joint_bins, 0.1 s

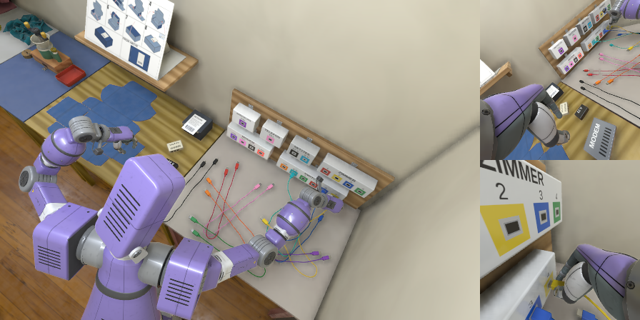R joints 69 42 6 57 -8 -66 91, 587 -679 99, 55 -19 -81, -23 -97 7, 3, tips 12 34 124, 16 59 126, 7 45 63, -10 44 55. L joints 84 59 -22 122 82 -94 15, 457 219 264, 0 -1 -100, -82 57 -1, 15, tips 15 -25 124, 15 -68 125, 6 -43 75, -10 -40 67. Torso joints 387. Base. Camera -33 -281 1251, 51 5 -86, 27 -96 10

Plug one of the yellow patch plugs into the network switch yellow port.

126 129 129 131 129 127 128 7 127 127 128 128 129 127 128 128 128 128 128 128 128 128 128 128 128 128 128 42 128 128 128 128 128 128 128 128 128 128 128 128 128 128 128 128
